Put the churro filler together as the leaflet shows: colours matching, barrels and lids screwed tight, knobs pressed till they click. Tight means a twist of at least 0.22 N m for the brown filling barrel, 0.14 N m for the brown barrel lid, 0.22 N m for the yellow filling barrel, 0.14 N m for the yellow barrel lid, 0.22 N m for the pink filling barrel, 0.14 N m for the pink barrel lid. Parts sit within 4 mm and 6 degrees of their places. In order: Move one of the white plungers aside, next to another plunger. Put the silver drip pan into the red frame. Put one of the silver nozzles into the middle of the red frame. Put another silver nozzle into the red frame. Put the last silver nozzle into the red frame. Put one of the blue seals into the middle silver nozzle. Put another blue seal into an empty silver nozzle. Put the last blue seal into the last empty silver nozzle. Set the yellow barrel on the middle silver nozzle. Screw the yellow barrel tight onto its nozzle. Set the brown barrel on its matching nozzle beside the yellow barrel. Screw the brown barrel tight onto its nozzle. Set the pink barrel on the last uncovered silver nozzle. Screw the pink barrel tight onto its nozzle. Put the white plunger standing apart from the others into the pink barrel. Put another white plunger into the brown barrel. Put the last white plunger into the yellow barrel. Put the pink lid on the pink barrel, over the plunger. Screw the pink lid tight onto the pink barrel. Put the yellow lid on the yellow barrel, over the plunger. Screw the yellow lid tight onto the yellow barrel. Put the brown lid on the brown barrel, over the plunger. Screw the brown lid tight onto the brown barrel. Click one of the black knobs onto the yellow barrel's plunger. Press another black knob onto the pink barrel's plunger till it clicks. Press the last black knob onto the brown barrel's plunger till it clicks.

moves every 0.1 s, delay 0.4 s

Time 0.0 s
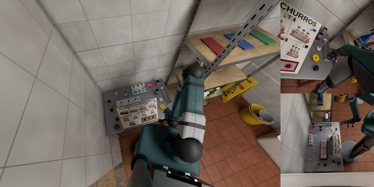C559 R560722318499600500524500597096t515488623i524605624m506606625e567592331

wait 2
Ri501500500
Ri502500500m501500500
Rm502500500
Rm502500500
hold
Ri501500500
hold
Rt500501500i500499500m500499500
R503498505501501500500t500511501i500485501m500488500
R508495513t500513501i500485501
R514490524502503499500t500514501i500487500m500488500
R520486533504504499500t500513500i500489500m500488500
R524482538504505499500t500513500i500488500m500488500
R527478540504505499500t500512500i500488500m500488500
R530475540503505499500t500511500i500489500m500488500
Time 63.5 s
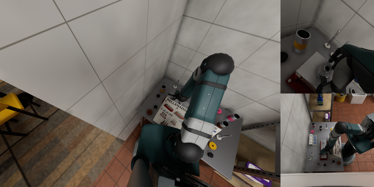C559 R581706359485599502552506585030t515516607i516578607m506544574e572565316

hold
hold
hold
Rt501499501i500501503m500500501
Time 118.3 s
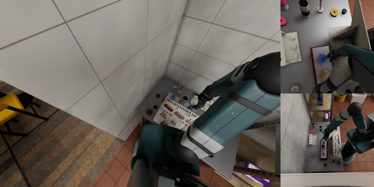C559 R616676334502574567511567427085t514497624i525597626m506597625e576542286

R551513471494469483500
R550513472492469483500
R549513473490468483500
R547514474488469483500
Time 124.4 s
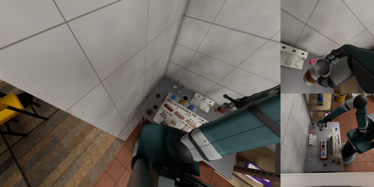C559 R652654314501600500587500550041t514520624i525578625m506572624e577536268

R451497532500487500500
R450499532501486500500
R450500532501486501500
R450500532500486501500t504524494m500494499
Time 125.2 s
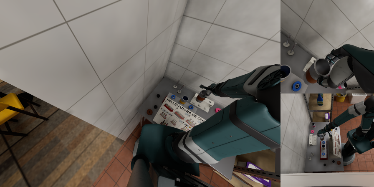C559 R617649336501600500565500576041t515520624i525578625m506572624e562532266

R454514528500487501500
R459524525501489501500
R467533520501491500500
R477540514501494500500
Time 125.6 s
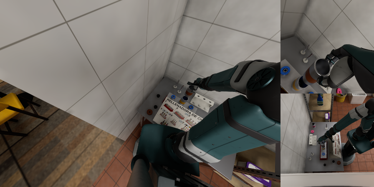C559 R595650349500600499546500589041t515520624i525578625m506572624e558532269

R486543509500497501500
R492540505500499501500
R495531502
R498519500
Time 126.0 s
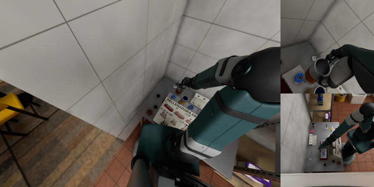C559 R584660356501600500534500594041t515520624i525578625m506572624e559535278

R499508500
hold
hold
hold
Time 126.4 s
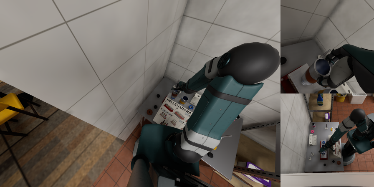C559 R581675358500600499533501595041t515520624i525578625m506572624e563542293

R501499499501501500500t505524494i497483497
R502499498502503501500
R504499497502506503500
R505499497502508504500
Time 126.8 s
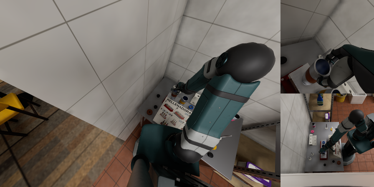C559 R581676358500600500533500594041t515520624i525578625m506572624e563543295

R505500497503508504500
R505500497503508504500t501524494m500496499
R504500498502507503500
R503499498502505502500
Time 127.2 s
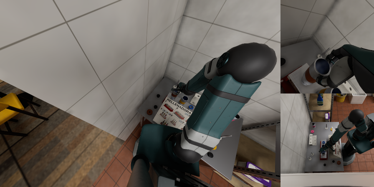C559 R582676357496600503540499592040t518520624i523579625m506571624e564543295

R502499499
hold
hold
hold
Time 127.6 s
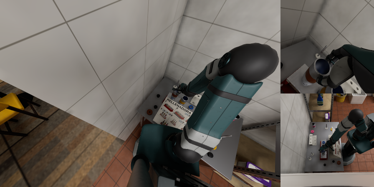C559 R583676357492599506548498588040t517520624i523579625m506571624e565543295

R501502500499502502500
R502505501497503503500
R502508503496502503500t501524494
R502509505496501502500
R502509505496500502500
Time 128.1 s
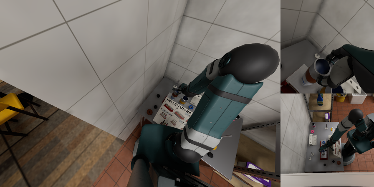C559 R584676356492599507549498587040t517520624i523579625m506571624e565543295

R502508506496500501500
R501507504
R500505501
R500502499500500500500
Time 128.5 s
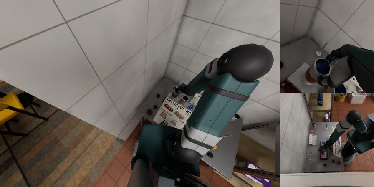C559 R585680358488599501551505586040t515520624i523579625m506571625e567546298

R500501498
R499500497
R498500496501500500500
R498500496504500499500
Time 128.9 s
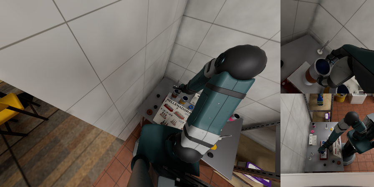C559 R585683359487599499551508586040t515520624i523579625m506571625e568548300

R498501495506500498500
R498502495506500498500
R498503496505500498500
R499502498
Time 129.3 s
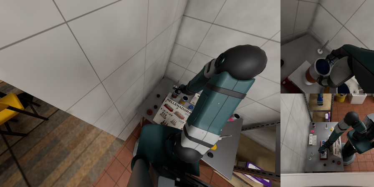C559 R585683357488599501551505586040t515520624i523579625m506572625e568548300

R500502499
R500501500t502524494i499482497m500494499
hold
hold
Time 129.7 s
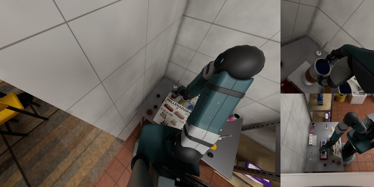C559 R584684356490599508551498586039t515521624i523578625m506571625e568549301

R500501500t501512498i499491499m500497500
Rt501500500i499500500m500501500
Rt500498500i499502500m500503500
Rt500496500i500504500m500505500
Rt500489500i500510500m500513500
Rt500476500i500521500m500523500
R500500500t500477500i500516500m500522500
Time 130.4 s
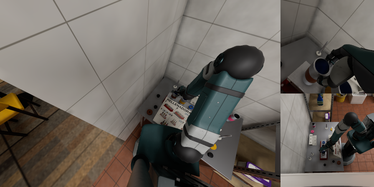C559 R584684356490599508551498586041t515520624i524580625m506571625e568549302

Rt500486499
Rm500506500
Rt500499500
R499500500
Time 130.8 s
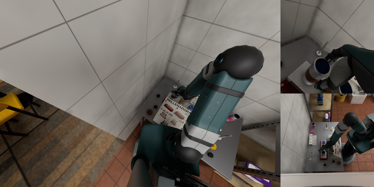C559 R584684356490599508551498586083t515498625i524599626m506594625e568549302

R497500501500499500500
R495500502
R494499503500498500500
R495498503498498501500
R496497504495499502500
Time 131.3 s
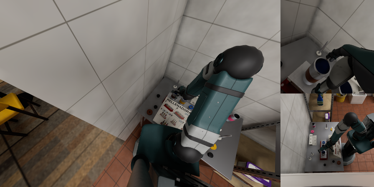C559 R584684356490599508551498586092t515493624i524600626m506599625e568549302

R498495504490498503500
R499491505485496504500
R499488505480492503500
R498485505477485501500
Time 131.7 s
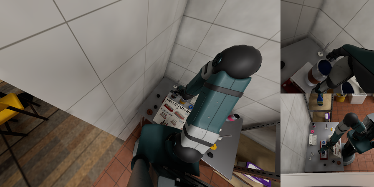C559 R582684357490599507549499587091t515493624i524600626m506599625e567549302

R497485505476474499500
R495486505475463498500
R493488504477453498500
R492490502481445498500
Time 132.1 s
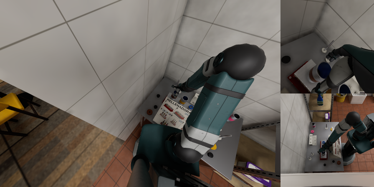C559 R581681358486598486544519588091t515494624i524600626m506600625e565546300

R493491498486441499500
R495493493491441500500
R498495491495442500500
R500496490498443500500
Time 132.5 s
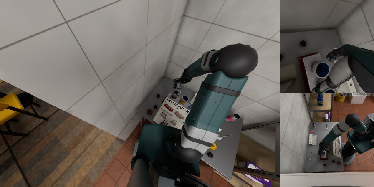C559 R580675359505587451500549587091t515494624i524600626m506600625e564549303

R502498490499444500500
R504500491500445500500
R506502493500445500500
R508503495500446500500
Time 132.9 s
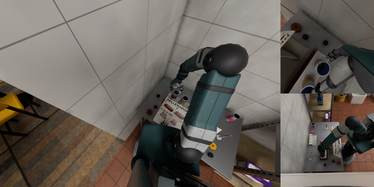C559 R579672357546580462439560552092t515494624i524600626m506600625e561549304

R508504497500447500500
R509504498500448500500
R509504499500452500500
R508504501500459500500
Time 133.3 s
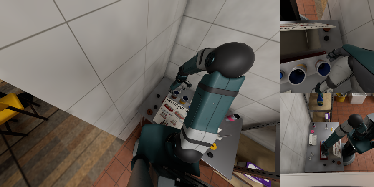C559 R582672355559580512422560485092t515494624i524600626m506600625e560545300

R507504505500471500500
R507504510500486500500
R505504509500504500500
R500502503500522500500
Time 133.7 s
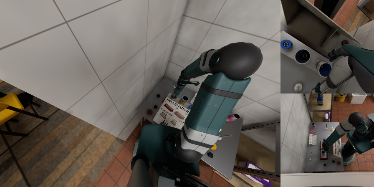C559 R584673356537580548451560437092t515494624i524600626m506600625e562545298

R497501499500538500500
R494501498500550500500
R493500499501556500500m499496501
R493500500501558499500
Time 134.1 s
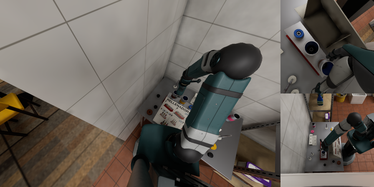C559 R586675359529580552461560430093t515494624i524600626m507602625e563546300

R494501501501559500500m498495501
R495501503501559500500m498494500
R497501504501559500500m497493500
R498501504500559500500
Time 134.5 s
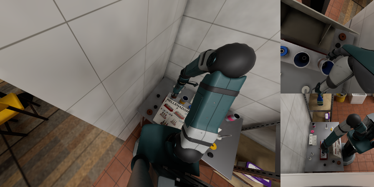C559 R585675356555580525427560466093t515493624i524600626m508603625e562547302

R500500504500559500500m497492501
R501500502501559500500
R502500501501559500500m499491501
R502500500500559500500i500499500
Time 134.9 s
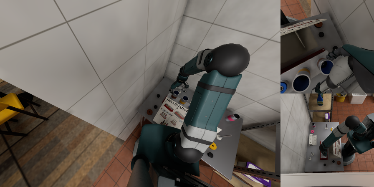C559 R583675355556580477426560530093t515494624i524600626m507603625e562550305

R502501499500559500500m499490501
R502501497500559500500m499489502
R501500496500558500500i500497501
R500500495499558500500m500489501
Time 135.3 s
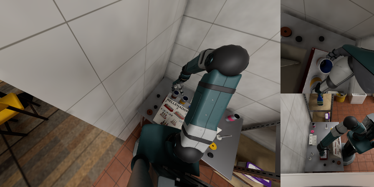C559 R581675355515580442480560577094t515494624i524601625m506603625e565551306

R499501495499559501500i499495501
R498501495499559501500
R497500495499559500500i499494501m501490500
R495500495499558501500i499494501
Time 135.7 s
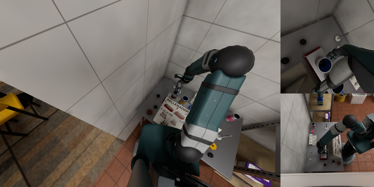C559 R580675356468580450543559568094t515494624i524603625m505602626e567550303

R493500496499558500500i499493502
R492500498499558500500
R492501500499559500500i499491502
R492501503500558500500m501495501
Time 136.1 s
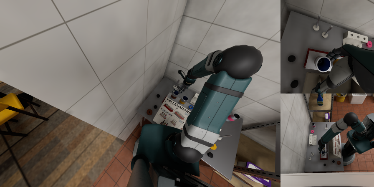C559 R578675356441580490579560514092t515494624i524602625m506598625e567548300

R492501505500558500500i498490502m501498501
R492500507500558500500m501500500
R494500509500553500500i498490502m501501500
R496500509500545500500i499490502m500505499
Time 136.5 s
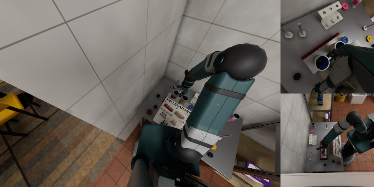C559 R577675357448580531568560459090t515494624i524603625m506595625e565546299

R498500507500531500500i499490502m499506499
R499500505501515500500i500489502
hold
Rm500501500
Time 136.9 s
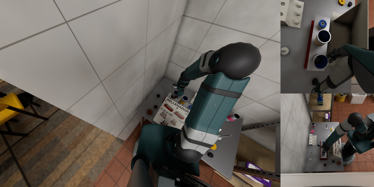C559 R576676360486580558518560422089t515493624i523602625m507594626e561546300

hold
R501498500
R500494494i501490502
R501491490501493500500i501491502
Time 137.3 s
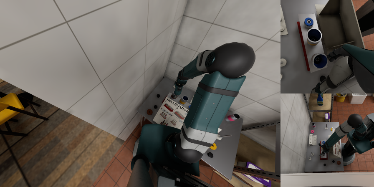C559 R576676361503580560496560420091t515493624i523600625m506599625e560546301

R503490491500479500500
R506491495500463500500i500501500
R506494499500451500500i500507499
R506496501500445500500i500508498
R506498500500443500500
